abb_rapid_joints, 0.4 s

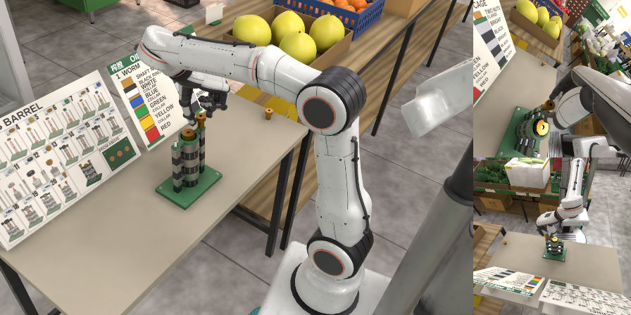R joints 11 10 91 -70 108 72, 526 -223 234, -1 1 -100, -39 -92 0, 20, tips 22 38 177, 22 96 178, 9 61 104, -14 57 93, -30 56 83. Torso joints 406. Base. Camera 73 635 959, 27 -69 -67, -91 -41 6
MoveAbsJ [10.7,9.9,91.3,-70.2,107.9,71.8], vmax, fine, tool0;
g_MoveTo 19.6;
Set_thumb [21.7,37.5,176.5];
Set_index [21.8,95.7,178.4];
Set_middle [8.7,61.2,104.0];
Set_ring [-14.3,57.4,92.9];
Set_little [-30.3,55.5,83.4];
Set_torso [406.0];
Set_base [0.0,0.0,0.0];

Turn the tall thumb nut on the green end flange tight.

MoveAbsJ [13.0,-3.1,106.2,-58.7,76.3,56.0], vmax, fine, tool0;
g_MoveTo 19.7;
Set_thumb [21.5,37.7,176.5];
Set_index [21.7,95.7,177.6];
Set_middle [8.3,61.4,104.9];
Set_ring [-14.4,57.3,93.2];
Set_little [-29.5,55.4,84.7];
Set_base [0.0,0.1,0.0];
